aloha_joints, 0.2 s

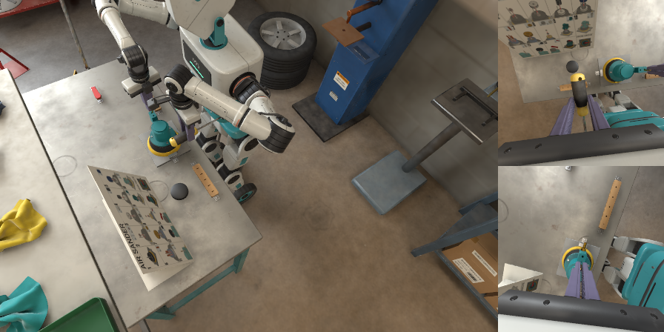R joints 116 21 -96 110 -66 86 -11, 353 -34 212, 0 0 -100, -99 -14 0, 4. L joints 146 54 -109 117 -49 100 62, 317 229 327, 0 0 -100, 0 -100 0, 32. Torso joints 394. Base. Camera 536 782 1203, -33 -34 -88, -82 57 8
[2.556, 0.935, -1.904, 2.047, -0.853, 1.746, 1.077, 0.25, 2.018, 0.363, -1.669, 1.915, -1.152, 1.499, -0.194, 0.03, 0.394, 0.000, 0.000, 0.000]

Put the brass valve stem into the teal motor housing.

[2.557, 0.937, -1.904, 2.046, -0.852, 1.747, 1.075, 0.00, 1.998, 0.366, -1.682, 1.928, -1.180, 1.476, -0.190, 0.00, 0.394, 0.000, 0.000, 0.000]
